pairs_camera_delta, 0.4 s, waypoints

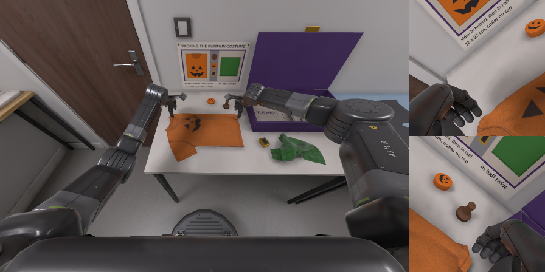R 188 -133 770, 0 60 80, 1 -80 60, 49, tips 14 15 124, 21 79 125, 4 79 125, -13 79 122, -28 81 109. L -176 -137 772, 0 60 80, 0 80 -60, 49, tips 15 -15 124, 21 -79 125, 4 -79 125, -12 -79 122, -28 -81 110. Base. Head 0 52. Camera 1421, 0 -60 -80

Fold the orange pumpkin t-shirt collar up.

R: position x=-1 y=+96 z=-48 rotation rx=-0.4 ry=-0.1 rz=+0.0 grip=+1 thumb thumb_x=+0 thumb_y=+0 thumb_z=+0 index index_x=+0 index_y=+0 index_z=+0 middle middle_x=+0 middle_y=+0 middle_z=+0 ring ring_x=+0 ring_y=+0 ring_z=+0 little little_x=+0 little_y=+0 little_z=+0 | L: position x=+0 y=+95 z=-47 rotation rx=-0.4 ry=+0.1 rz=-0.1 grip=+1 thumb thumb_x=+0 thumb_y=+0 thumb_z=+0 index index_x=+0 index_y=+0 index_z=+0 middle middle_x=+0 middle_y=+0 middle_z=+0 ring ring_x=+0 ring_y=-1 ring_z=+0 little little_x=+0 little_y=+0 little_z=+0 | base forward=+0 left=+0 turn_left=+0.0 | head pan=+0.1 tilt=+0.0
